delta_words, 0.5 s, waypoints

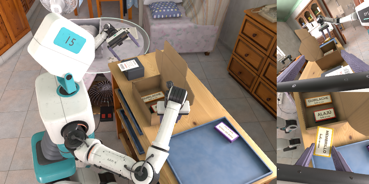R 143 879 695, -1 95 31, 100 0 3, 57. L -57 829 1165, 50 7 -86, -80 40 -44, 128. Base. Camera 1856, 0 71 71, 100 0 0

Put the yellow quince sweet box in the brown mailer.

R left 39 up 10 away 118 tipaway 1 cw 33 close 8 L right 0 B500500500
